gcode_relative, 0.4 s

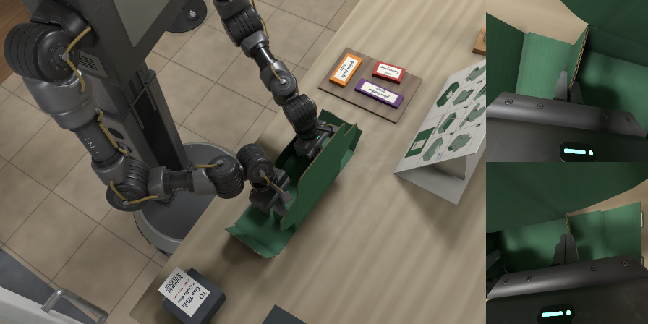R 505 -162 84, 36 -6 -93, -17 -99 0, 0. L 537 60 18, 40 -8 -91, -17 -98 1, 3. Base. Camera 713 -603 1265, -27 39 -88, 89 44 -8

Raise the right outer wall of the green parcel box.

T1 G91 G1 X-10.2 Y-32.5 Z20.9 A-0.3 B-1.0 C-0.5 S38.0
T2 G91 G1 X0.0 Y0.0 Z0.0 A0.0 B0.0 C0.0 S0.4
